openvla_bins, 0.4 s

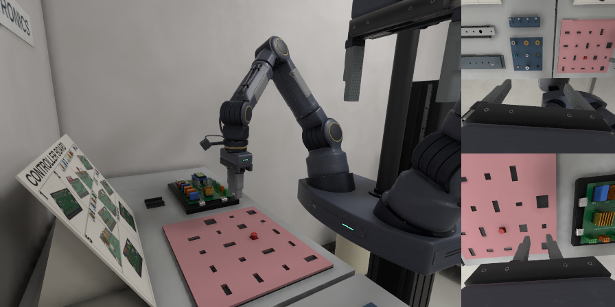R 13 110 707, -1 98 22, -44 -20 88, 33. L 198 -76 301, 0 98 21, -35 -20 91, 110. Base. Camera 347, 1 -98 -21

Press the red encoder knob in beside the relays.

157 159 73 128 128 128 76 128 128 128 128 128 128 255 128 128 128
